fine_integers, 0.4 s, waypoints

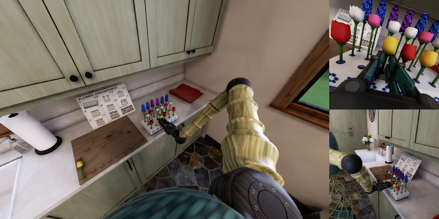R 704 -375 89, 99 13 0, 13 -99 0, 17. Base. Camera 123 -46 770, 65 -41 -64, -53 -85 0
70407,-37486,8863,-21512,-1416,-21508,1735,0,0,0

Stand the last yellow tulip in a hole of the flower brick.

69681,-37541,8852,-21521,-1420,-21510,3200,2,0,1
